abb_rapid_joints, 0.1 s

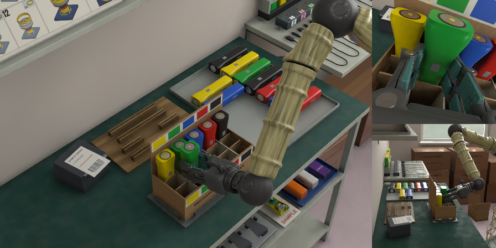R joints 112 11 47 103 -138 -89 133, 865 -49 935, 82 -46 -34, -49 -87 0, 39. Torso joints 604. Base. Camera 600 983 2108, 19 -70 -69, -97 -26 -1
MoveAbsJ [111.6,11.2,46.6,102.9,-137.6,-89.0,133.1], vmax, fine, tool0;
g_MoveTo 39.2;
Set_torso [604.1];
Set_base [0.0,0.0,0.0];

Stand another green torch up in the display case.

MoveAbsJ [111.6,11.1,46.7,102.9,-137.6,-89.1,133.3], vmax, fine, tool0;
g_MoveTo 33.3;
Set_base [-0.1,0.0,0.0];
